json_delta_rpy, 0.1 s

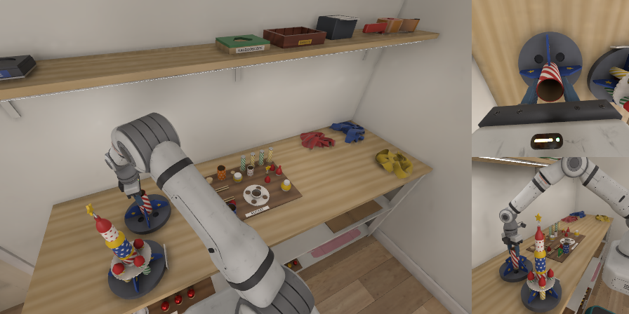R 632 265 906, 0 -1 -100, -100 2 0, 44. Camera 1 115 1586, 68 -31 -66, -42 -91 0

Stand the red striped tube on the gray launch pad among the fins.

{"arm": {"position": {"x": -0.5, "y": 0.0, "z": -1.0}, "grip": 0.34}}
